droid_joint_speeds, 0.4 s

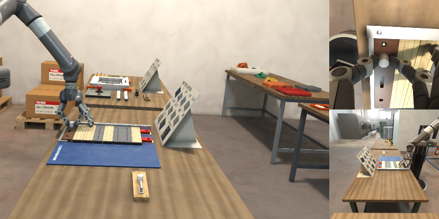R joints -22 62 -49 118 66 47 -26, 487 -169 38, 2 -4 -100, 39 -92 4, 16, tips 0 -21 175, 30 95 177, 0 18 177, -30 95 177. Torso joints 908. Base. Camera -1004 -1051 541, 94 26 -23, 28 -96 9

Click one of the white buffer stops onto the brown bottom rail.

[-0.02, -0.03, -0.02, 0.02, -0.03, 0.01, 0.02, 0.83, 0.000, -0.025, 0.003, 0.000, 0.000, 0.000, 0.000, 0.032, 0.006, 0.000, 0.000, 0.000, 0.001, 0.000, 0.000, 0.000]
